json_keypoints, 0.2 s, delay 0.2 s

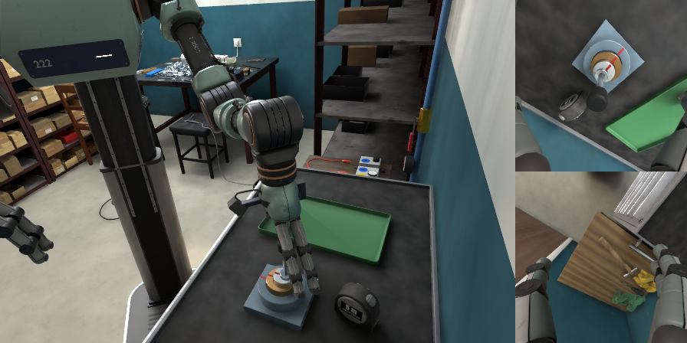R 642 -54 260, 0 0 -100, 0 100 0, 126, tips 0 -75 146, 12 74 147, -12 74 147. L 614 355 120, 8 2 -100, -100 0 -8, 126, tips 0 102 126, 12 -102 129, -12 -103 129. Base. Camera 1017 240 538, -84 16 -51, 23 97 -8
{"right": {"points": [642.1, -53.6, 379.9, 641.7, -126.9, 260.0, 642.0, 19.2, 259.8], "thumb": [0.0, -74.9, 145.6], "index": [11.5, 73.6, 146.7], "middle": [-11.5, 73.6, 146.7]}, "left": {"points": [604.1, 351.6, 239.8, 541.0, 354.2, 114.3, 686.7, 354.9, 126.2], "thumb": [0.0, 101.8, 125.5], "index": [11.5, -102.3, 128.8], "middle": [-11.5, -102.6, 128.6]}, "base": [0.0, 0.0, 0.000]}

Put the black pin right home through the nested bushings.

{"right": {"points": [642.0, -53.9, 379.6, 641.7, -127.0, 259.6, 641.9, 19.1, 259.5]}, "left": {"points": [614.2, 352.1, 178.8, 544.4, 352.6, 56.8, 690.5, 353.3, 60.9], "index": [11.5, -102.4, 128.7], "middle": [-11.5, -101.9, 128.2]}}
